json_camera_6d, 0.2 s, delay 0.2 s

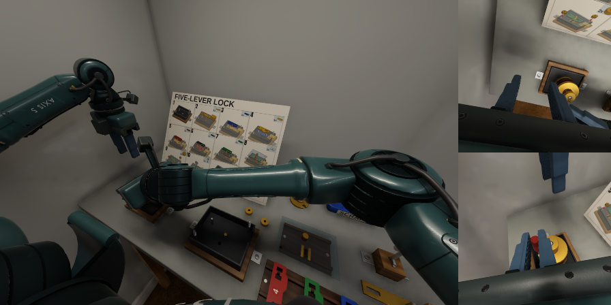R -245 77 398, -75 11 65, 53 -47 70, 12. L -303 -4 460, -1 82 57, 91 24 -33, 44. Base. Head 24 34. Camera 400, 0 -82 -57
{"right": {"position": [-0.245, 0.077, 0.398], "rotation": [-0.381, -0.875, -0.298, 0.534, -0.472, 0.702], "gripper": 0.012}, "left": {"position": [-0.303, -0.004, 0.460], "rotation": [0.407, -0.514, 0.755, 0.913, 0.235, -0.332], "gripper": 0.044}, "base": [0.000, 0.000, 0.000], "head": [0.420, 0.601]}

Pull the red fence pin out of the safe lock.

{"right": {"position": [-0.244, 0.037, 0.368], "rotation": [-0.382, -0.875, -0.298, 0.534, -0.472, 0.701], "gripper": 0.000}, "left": {"position": [-0.303, -0.004, 0.460], "rotation": [0.408, -0.515, 0.754, 0.913, 0.236, -0.333], "gripper": 0.044}, "base": [0.000, 0.000, 0.000], "head": [0.419, 0.600]}
